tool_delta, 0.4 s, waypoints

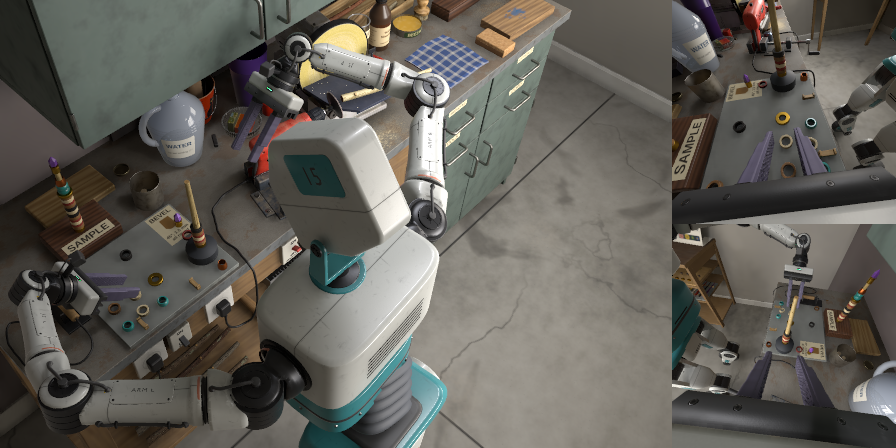R -178 1179 1160, -46 74 -48, -73 0 69, 44. L -441 1371 918, 49 70 51, 72 0 -69, 38. Base. Camera 1436, 2 78 63, 100 -2 0

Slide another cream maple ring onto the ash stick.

L483501532500499500500 B500500500
